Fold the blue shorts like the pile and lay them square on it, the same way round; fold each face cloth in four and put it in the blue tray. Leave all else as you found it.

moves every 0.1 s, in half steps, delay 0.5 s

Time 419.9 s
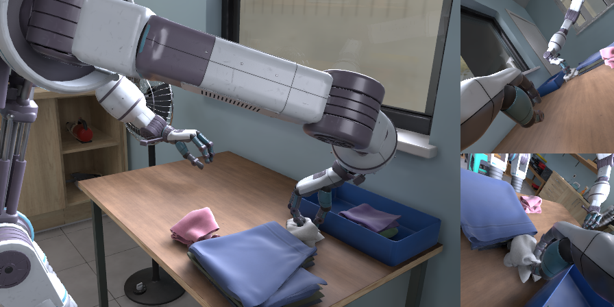C518 R564639532499600506404497529018t522541653i530580654m506577654e554538433 L483632631561574472435567536020t522463653i530422655m506422654e358531642

Rt500506500i500495500m500495500
Rt500507499i500495500m500494499
Rt500508499i500494500m500493499
Rt500504499i500493500
Ri500492499m500498498
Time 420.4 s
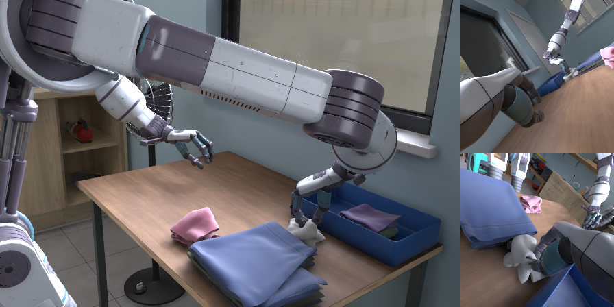C518 R564639532498600506404497529005t521547654i530575655m506569655e554539433 L483632631561574471435567536020t522463653i530422655m506422654e358531642

Ri500490498
Rt501510497i500494498m501496498
Rt501514496i500493497m501494499
hold
hold
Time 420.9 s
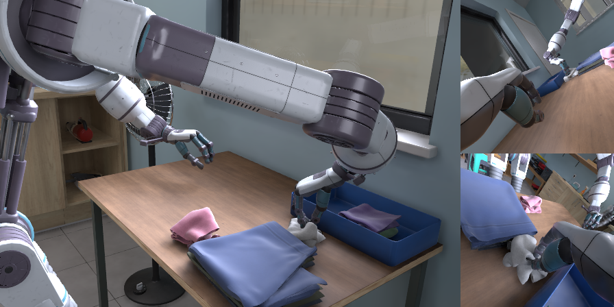C518 R564639532498600506404497529000t521548655i530570656m505565656e554539433 L483632631561574471435567536020t522463653i530422655m506422654e358531642

hold
R500492500
R498482501498502501500
R499472503501504502500
R498468505501504502500
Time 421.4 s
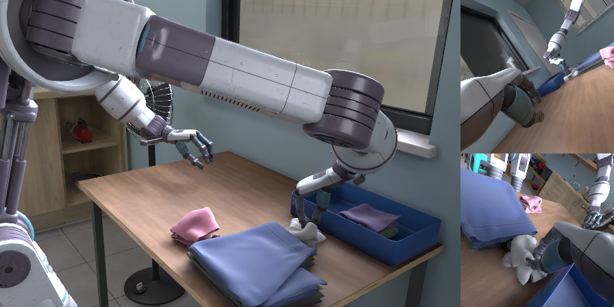C518 R564639532498600506404497529000t521548655i531569656m506564656e554539433 L483632631561574471435567536020t522463653i530422655m506422654e358531642

R498464505501504502500
R497458506500506500500
R498456504498506501500e506474487
R498456504499506503500e506474490
R498462505
R498464505501504502500
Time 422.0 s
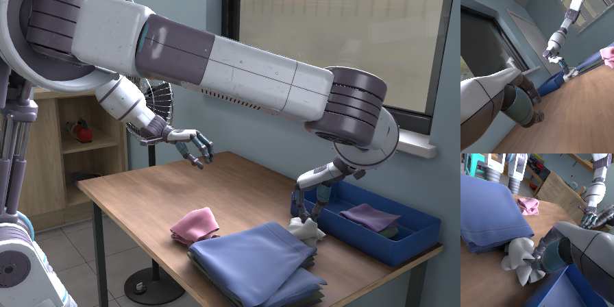C518 R564634533498600506405496531000t521548655i531569656m506564656e554537431 L483632631561574471435567536020t522463653i530422655m506422654e358531642

R499472503
R501480502500504500500
R499488503
hold
R500500500
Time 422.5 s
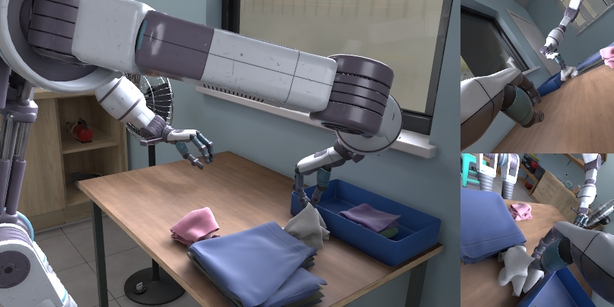C518 R563623534497600506407495535000t521548655i531569656m506564656e555531428 L483632631561574472435567536020t522463653i530422655m506422654e358531642

hold
hold
hold
hold
hold
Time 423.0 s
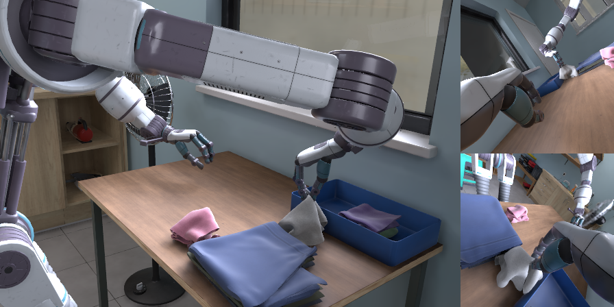C518 R563619535497600506408495538000t521548655i531569656m506564656e555530427 L483632631561574471435567536020t522463653i530422655m506422654e358531642

hold
R500490500 L499496498493498499500t500502500i500497500m500497500
R499478498501502502500 L498492497486498499500t500506500i500494500m500494500
R497466499501504502500 L498488497481498499500t500508500i500492500m500492500
R496460500502506503500e502480483 L497486495476496498500
R495452503502508503500e502474483 L496484493469494499500
R495446503502508503500 L495482491467494498500
R493442504502506503500 L497478490467496498500
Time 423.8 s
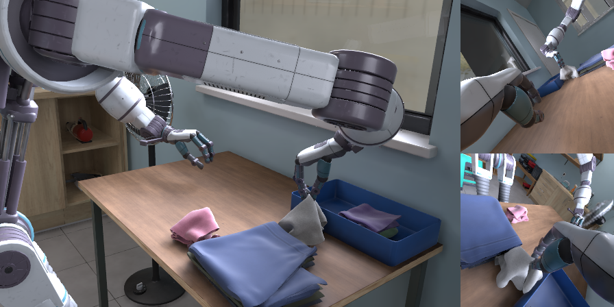C518 R563618535497600507408495538000t521548655i531569656m506564656e555529427 L483631631561573469435568533023t521463653i530420655m506420654e358531642

R493444504502506503500 L497482490467496498500
R495444507502508503500e500476484 L499482489466494496500
R496442509502508503500m500495497 L499480489464494497500
R492442509502510503500 L499480489464494497500
R492440509505512504500 L499480489467494498500
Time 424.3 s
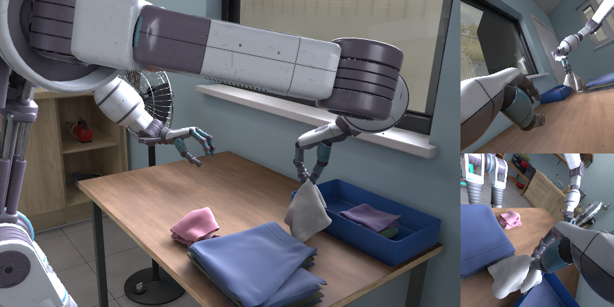C518 R562605535495600509410492543000t521548655i531568656m506564656e556524422 L482626628563563455435575513037t521470653i530413655m506413654e357533642

R494438513506516506500e498480480 L499480487467494498500
R491436517506518506500e499476482 L500476488466494496500
R489434520504516507500e498478485 L499478487466494496500
R485436522504516507500e499482487 L501476486467496498500
R485432527506518506500e498480488 L502476487465496499500e500504500
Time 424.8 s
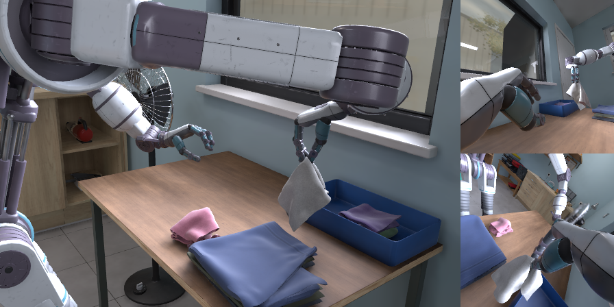C518 R560590537493599511414489550000t521548655i531569656m505565656e556519418 L482620625567545440436575485037t521471653i530413655m506413654e357537641

R484436528506518506500e499482489 L501478486464494497500e501506497
R483438530507516508500e499482494 L503478485466494496500
R480442530507516508500e500482496 L503482485467494498500
R479448532506518506500 L505482485467494498500
R479448535506518506500 L505480485467494498500
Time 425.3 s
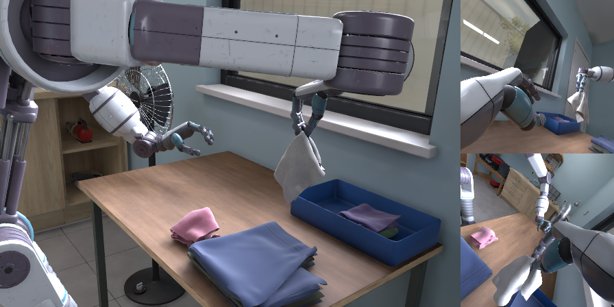C518 R556573542490598516423482562000t521548655i531568656m505565656e555513414 L482613621570524433438568460037t521471653i530413655m506413654e356539640

R478454538506518506500 L506484483465494499500
R474458540507518508500 L506486483464494497500
R472458544508520507500e501482506 L508484482466494496500
R469462547508520507500e501476511 L508486482467494498500
R467462551506520506500 L510486481467494498500
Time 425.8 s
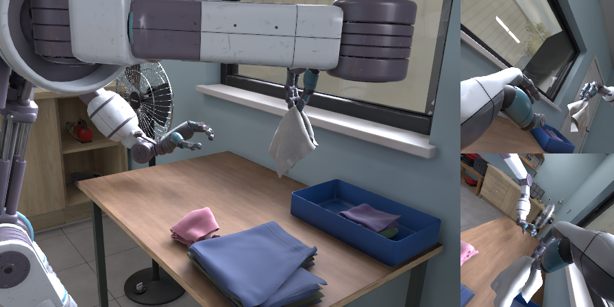C518 R551557551488597522436475572000t520548655i531568656m505565656e555508413 L483607617574502432442553438037t521471653i530413655m506413654e355541639

R464466555506520506500 L509488479467496498500
R464468557506520506500 L509488479467496498500
R464468557508518507500e503470530 L510488481467494498500e508512498
R466474554507516505500 L510490481469494499500e511510499
R469478550505516504500 L511490482474496499500
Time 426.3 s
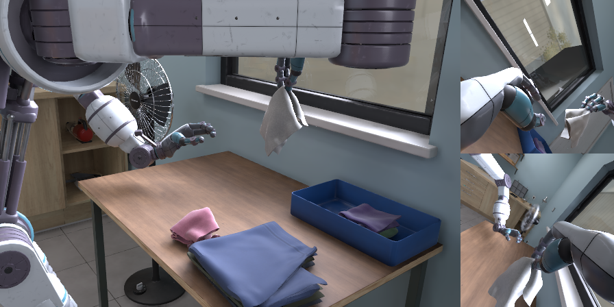C518 R544546562486594530451467581000t520548655i531568656m505565656e556504415 L485602613577480439446531422037t521471653i530413655m506413654e355545638

R473484541505512504500 L508492486478496498500
R478490531504510502500 L506496490484498500500
R490496515 L503498494
L501498497497500499500
hold
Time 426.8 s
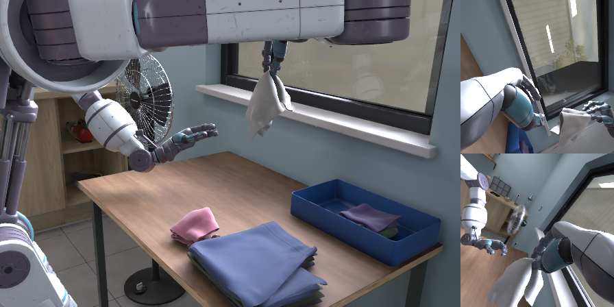C518 R535538577486592536466462586000t519548655i531568656m505566656e557496423 L488598608579463451450508414037t521471653i530413655m506413654e357548637

R500502500
hold
hold
R500500500
hold
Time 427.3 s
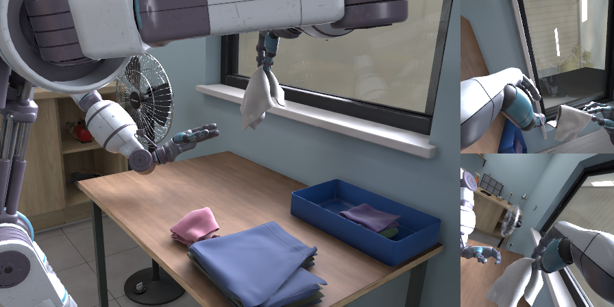C518 R531536583487591538472460587000t519548655i531568656m505566656e557490427 L488597607579458456451500413037t521471653i530413655m506413654e357550637

hold
hold
hold
hold
hold
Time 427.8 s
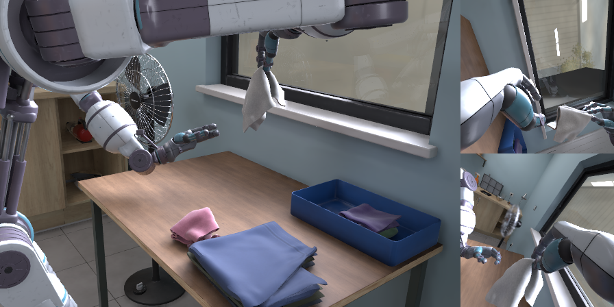C518 R531536583487591538472460587000t519548655i531568656m505566656e557491427 L488597607579458456451500413037t521471653i530413655m506413654e357550637

hold
hold
hold
hold
hold
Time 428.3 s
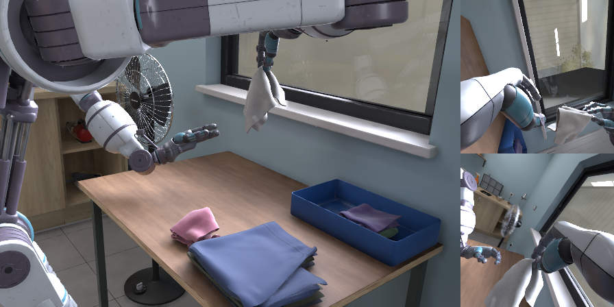C518 R531536583487591538472459587000t519548655i531568656m505566656e557491427 L489597607579458456451500413037t521471653i530413655m506413654e357550637

hold
hold
hold
hold
hold
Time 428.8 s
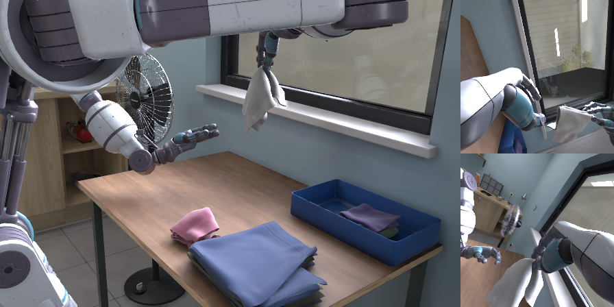C518 R531536583487591538472459587000t519548655i531568656m505566656e557491427 L489597607579458456451500413037t521471653i530413655m506413654e357550637

hold
hold
hold
hold
R500496500 L507496496499498498500
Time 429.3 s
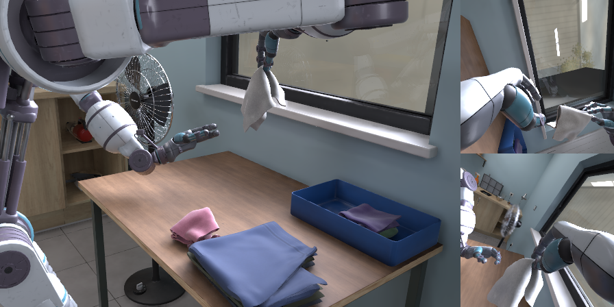C518 R531536583487591538472459587000t519548655i531568656m505566656e557491427 L489597607579458456451500413037t521471653i530413655m506413654e357550637

R500490500 L513492490500496496500
R501484502 L522488485499494494500
R503480501 L524486482496494493500
R501476502 L529482479495494491500
R500474500e497486499 L533480477497492490500
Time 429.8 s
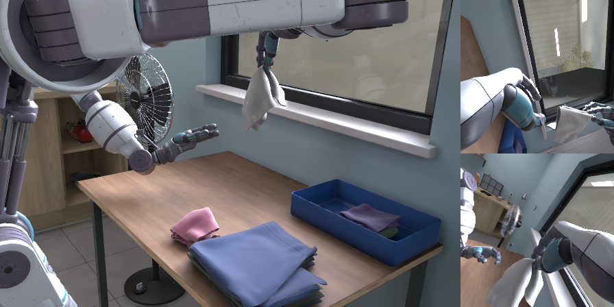C518 R531536583487591538472460587000t519548655i531568656m505566656e557491427 L489597607579458456451500413037t521471653i530413655m506413654e357550637

R500474500e497484499 L534480474496492489500
R503474501e497486499 L533482477494492490500
R501476502e499490498 L533482477494492490500
R501474502e499490498 L535480476496492489500e543524491
R501478502e499492498 L533482477495492491500
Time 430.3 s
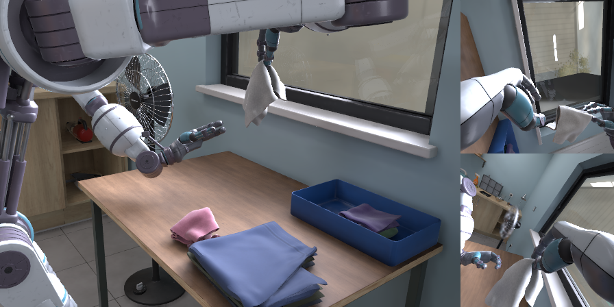C518 R531531583487591538472459587000t519548655i531568656m505566656e557489427 L495592603578451461456501410037t521471653i530413655m506413654e362555635

R503478501e499492498 L529482479496494493500
R500480500e499492498 L522486483496496493500
R500488500e499496498 L514492488499496494500
Re499496498 L509494495
R500496500
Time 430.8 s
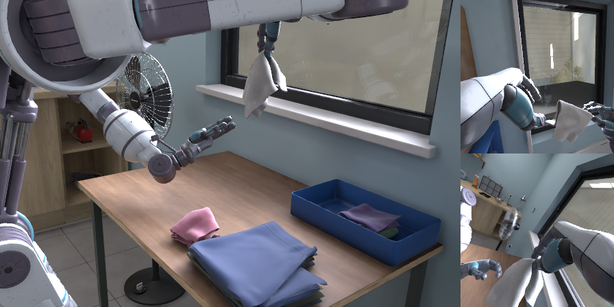C518 R531525583487591538472460587000t519548655i531568656m505566656e556486428 L503587597576443469463501407037t521471653i530413655m506413654e373562633

hold
hold
L500498500
hold
hold
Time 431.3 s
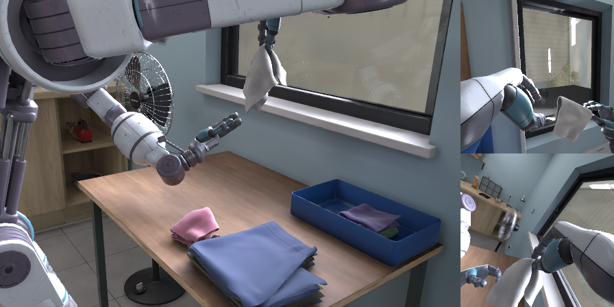C518 R532521583487591538472459587000t519548655i531568656m505566656e556484428 L508584594574439473466501406037t521471653i530413655m506413654e379566631

hold
hold
hold
hold
hold
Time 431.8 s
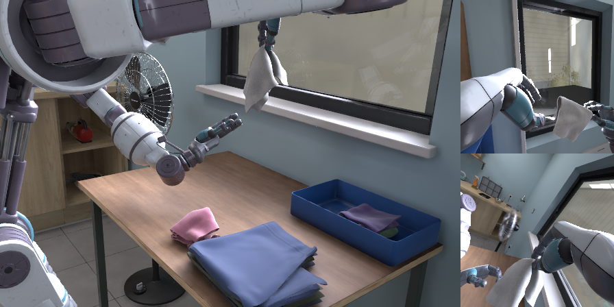C518 R531521583487591538472460587000t519548655i531568656m505566656e556484428 L508584594574439473466501406037t521471653i530413655m506413654e379566631

hold
hold
hold
hold
hold
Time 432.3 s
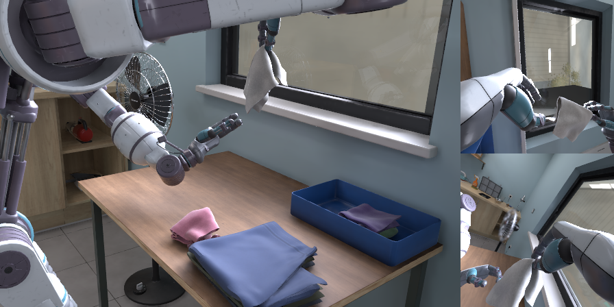C518 R531521583487591538472460587000t519548655i531568656m505566656e556484428 L508584594574439473466501406037t521471653i530413655m506413654e379566631

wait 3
R500500500501494502500 L500500509503502498500
R500500500501490502500 L499498519508504498500
R503504501500484500500 L500496528511506496500
R502504503500480500500 L501494534515506494500
R502506503500476500500 L503494537519508494500
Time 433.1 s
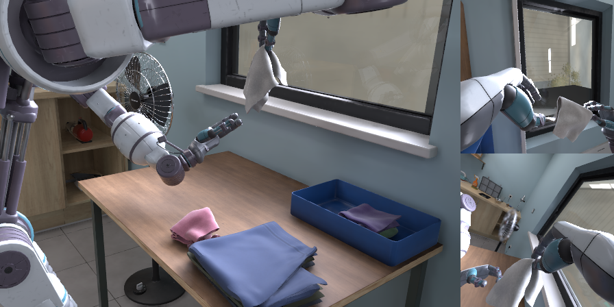C518 R531521583487591538472460587000t519548655i531568656m505566656e556484428 L508584594574439473466501406037t521471653i530413655m506413654e379566631

R501508502500474500500 L506492538521510493500
R501508502500472500500e504532532 L509488536521510493500
R501508502500472500500e504528535 L510488534521510493500
R501508502500472500500e503526537 L512486530521510493500
R501512502498472501500e502526540 L515484526521510493500
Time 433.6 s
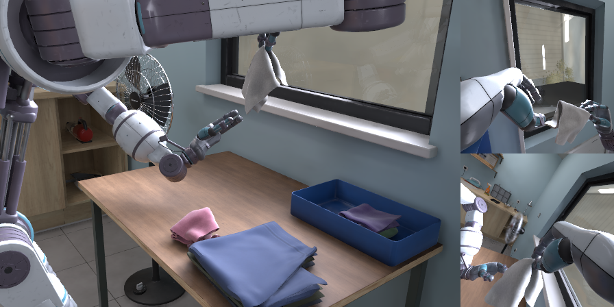C518 R531522583482591537461459582000t520549655i531568656m505566656e557491430 L508583599570439464462511408037t521471653i530413655m506413654e378563632

R501510502498472501500e500522541 L518482524521508493500
R499510503498472501500e499518542 L521482520523508492500
R498514501500472500500e499516542 L525482516524510493500
R498516501500472500500 L528478512522510494500
R498516501498474501500 L529476511521510493500
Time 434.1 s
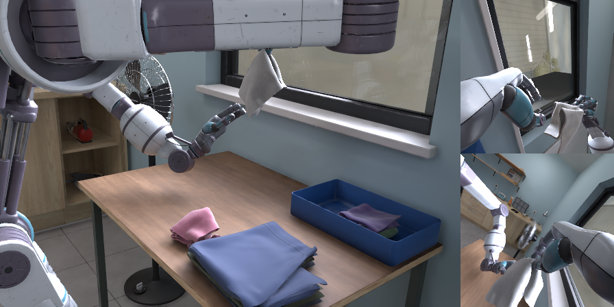C518 R531524583474591532441459570000t520549655i531568656m505565656e558500438 L510580607562443446455531416037t521471653i530413655m506413654e381558635

R498516501498474501500 L530474508521510493500e540478505
R497518499500472500500 L533470506521508493500
R496520498500472500500 L534470504521508493500
R495518498497474499500e492530546 L536472498519510494500
R495516498497478499500 L533472497518508495500
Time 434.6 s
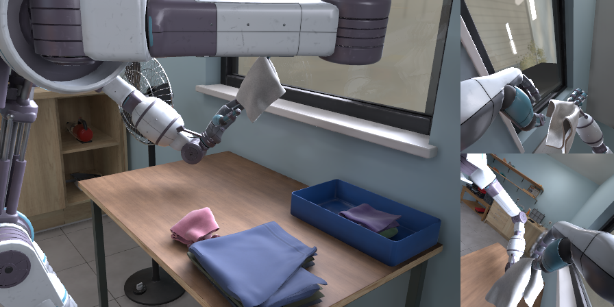C518 R531527583467591524426459553000t521549655i531569656m505565656e558505449 L516576611553452430451550429037t521471653i530413655m506413654e388553636

R496516500499482498500 L528478496516506496500
R497510499499486498500 L521482497511504496500
L511488499
hold
L500500500500500500500
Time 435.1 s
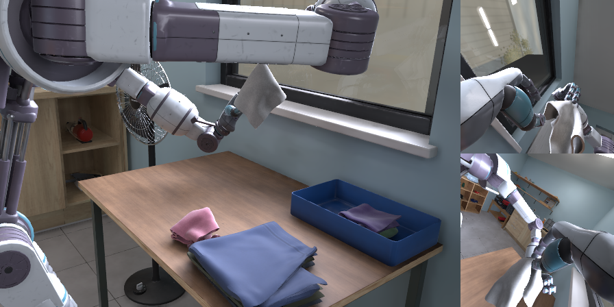C518 R530532582462591515415459534000t521549655i531569656m505565656e557511460 L524569611544463418450566444037t521471653i530413655m506413654e398548637

L500500500
hold
hold
hold
hold
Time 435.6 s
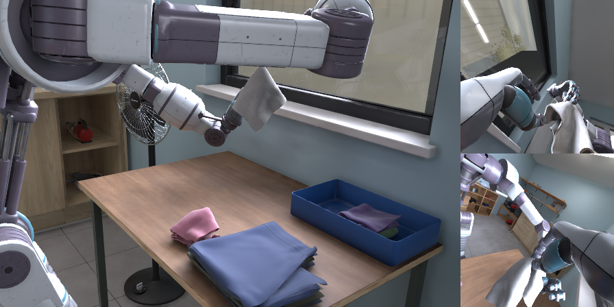C518 R529534582461591512413459527000t521549655i531569656m505565656e556513465 L528566611541468415450570450037t521471653i530413655m506413654e403546637

hold
hold
hold
hold
hold
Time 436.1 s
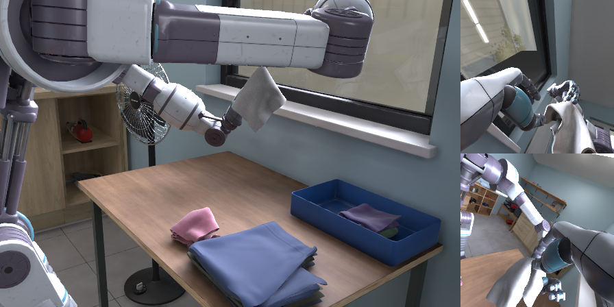C518 R529534582461591512413460527000t521549655i531569656m505565656e556513465 L528566611541468414450570450037t521471653i530413655m506413654e403546637

hold
hold
hold
hold
hold
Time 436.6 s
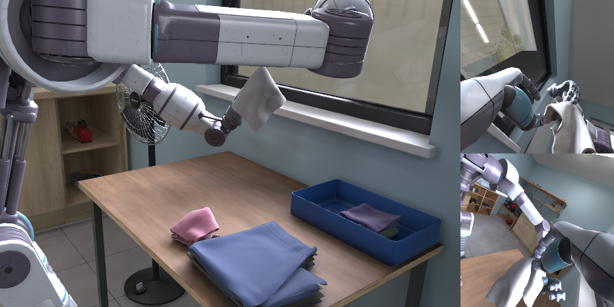C518 R529534582461591512413460527000t521549655i531569656m505565656e556513465 L528566611541468415450570450037t521471653i530413655m506413654e403546637

hold
hold
hold
L503498494
L508496486
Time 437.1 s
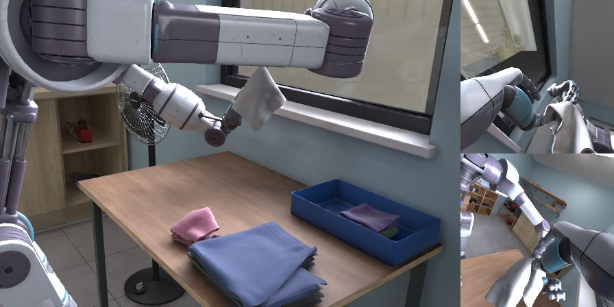C518 R529534582461591512413460527000t521549655i531569656m505565656e556513465 L528566611541468415450570450037t521471653i530413655m506413654e403546637

L511492480
L515492473e509494500
L516490468e512492500
R500500500 L518490467
L518488467
L518486467
L518488467
L515492471501500502500
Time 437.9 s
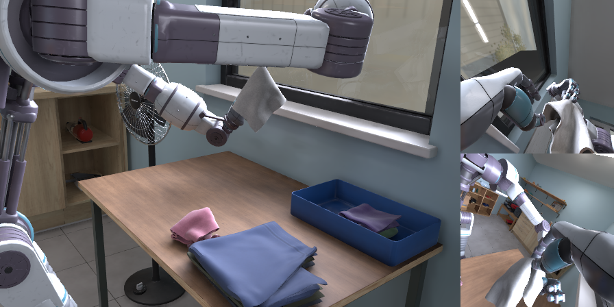C518 R529534582461591512413460527000t521549655i531569656m505565656e556513465 L530564607541468415450570450037t521471653i530413655m506413654e405545636

L512494477
L509494483
hold
hold
L500500500
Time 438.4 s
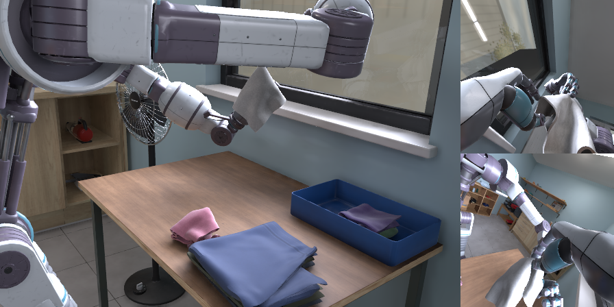C518 R529534582461591512413460527000t521549655i531569656m505565656e556513465 L535561598541468415450570450037t521471653i530413655m506413654e408545636

hold
hold
hold
hold
hold
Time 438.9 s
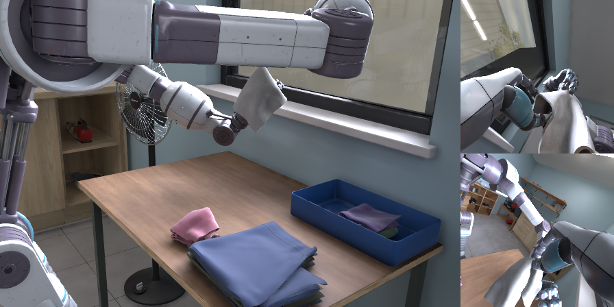C518 R529534582461591512413460527000t521549655i531569656m505565656e556513465 L537560594541468414450570450037t521471653i530413655m506413654e409545635

hold
hold
hold
hold
hold
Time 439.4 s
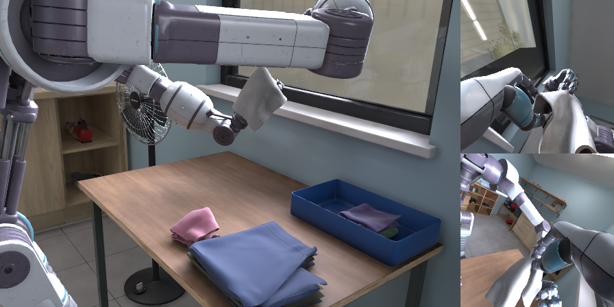C518 R529534582461591512413460527000t521549655i531569656m505565656e556513465 L537560594541468414450570450037t521471653i530413655m506413654e409545635

Lt500499500
Lt500495500i500504500m500504500
L501498497t500494500i500505500m500505500
L501496493t500495500i500505500m500505500
L500496491t500496500i500505500m500505500
L501496493t500496500i500505500m500505500
L499498494502500499500t500496500i500505500m500505500e504494500
L499498494t500496500i500505500m500505500
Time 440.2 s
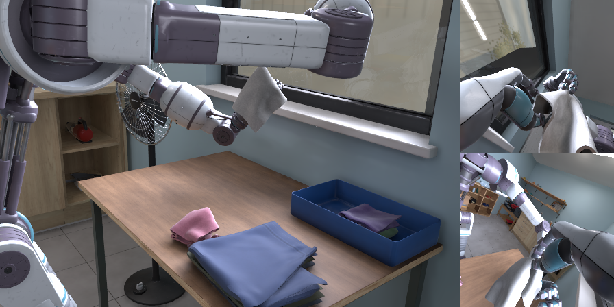C518 R529534582461591512413460527000t521549655i531569656m505565656e556513465 L537560594541468414450570450034t521469653i530414655m506414654e409545635

L500498496t500496500i500506500m500505500
L501500497t500496500i500506500m500505500
Lt500496500i500506500m500505500
Lt499495500i500506500m500505500
Lt499495500i500506500m500505500
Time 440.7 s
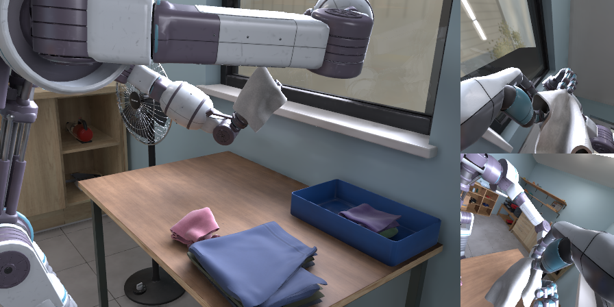C518 R529534582461591512413460527000t521549655i531569656m505565656e556513465 L537559592541468414450571450018t522461653i530423655m506423655e409545635

Lt500495500i500507500m500506500
Lt500494500i500507499m500506500
Lt500493499m500506499
Li499507498m500502499
Lt501488496i499510496m501503498
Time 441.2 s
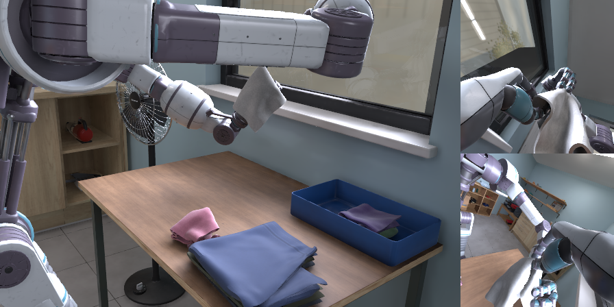C518 R529534582461591512413460527000t521549655i531569656m505565656e556513465 L537559592541469414450571450003t522455653i530432655m506431655e409544635

Lt502484495i499513496m501505498
Lt502482495i499512496
Li499512496m500504498
hold
Lt502483494
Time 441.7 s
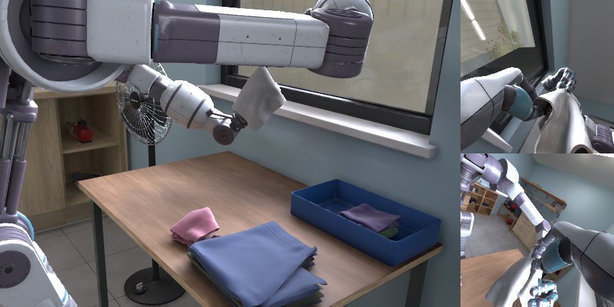C518 R529534582461591512413460527000t521549655i531569656m505565656e556513465 L537559592541469414450571450000t521454655i530434656m505437655e409544635

Lt502482494
hold
hold
hold
hold
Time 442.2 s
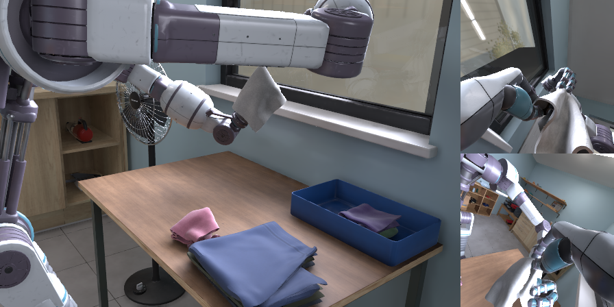C518 R529534582461591512413460527000t521549655i531569656m505565656e556513465 L537559592541469414450571450000t521454655i530436655m506438655e409544635

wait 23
R502502495501502502500 L498498501503498498500
R505506488499504503500 L496494505509496495500
R508510482499508503500 L492492507513494495500
R509510476499510503500 L491488508518492495500
R512512472501512502500 L488488507521490493500
R510512473502512503500 L488486507523490492500
R510516473500512504500 L486486508523490492500
R509518474498512505500e504508454 L486486508525490491500
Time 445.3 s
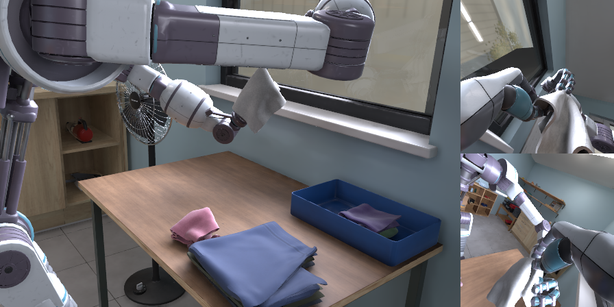C518 R530535581461591512414459529000t521549655i531569656m505565656e556514464 L536558592542471414452574452000t521454655i530436655m506438655e408544636

R506516478500512504500 L486486508525490491500
R505516484499514503500 L487486505523490492500e481472511
R502518487499514503500 L486486503523490492500
R500516488500512504500 L486484503525490491500
R500520491500512504500 L485488502523490492500
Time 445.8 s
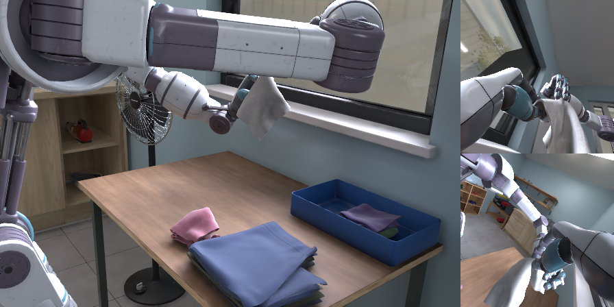C518 R532538574460590517418456538000t521549655i531569656m505565656e557517452 L533556594548485414462585464000t521454655i530436655m506438655e403539639

R497518495499512503500 L486486503523490492500
R496518498501512502500 L487484501523490492500
R495520496502512503500 L485486502526490492500
R495520496500512504500 L483486498526490492500
R495518496499512503500 L483484498525490491500
